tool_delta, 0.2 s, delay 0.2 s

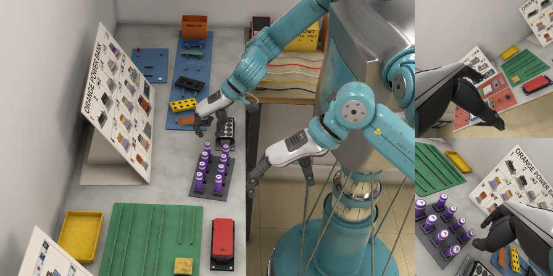R 15 1075 1204, 0 100 0, -100 0 -6, 18, tips 15 24 124, 15 70 125, 6 43 74. L 150 818 770, 0 100 0, 99 0 16, 96, tips 15 12 123, 21 -106 124, 4 -106 125. Base. Camera 1997, 1 67 74, 100 -1 0

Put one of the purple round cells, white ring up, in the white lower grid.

R509505499500500512499t500500500i500500500m500500500 L500500500500500500500 B500500500
